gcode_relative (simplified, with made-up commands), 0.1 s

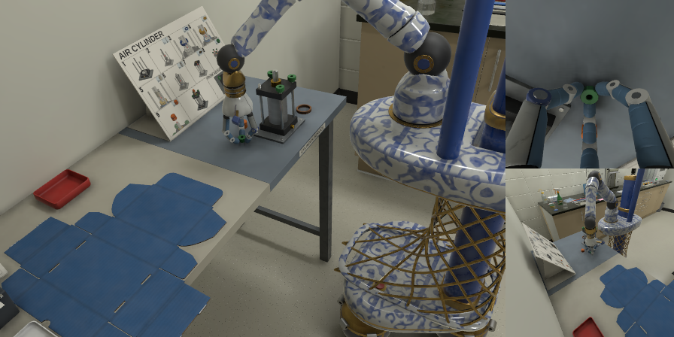R 495 248 836, 0 0 -100, 100 7 0, 19, tips 0 -18 146, 15 9 146, -15 9 146. Base. Camera -215 1106 1580, 49 -62 -61, -82 -56 -10

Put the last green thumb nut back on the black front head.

G91 G1 X0.0 Y0.0 Z3.9 A0.0 B0.0 C0.0 S4.3
M100 (index) -0.1 1.0 0.1
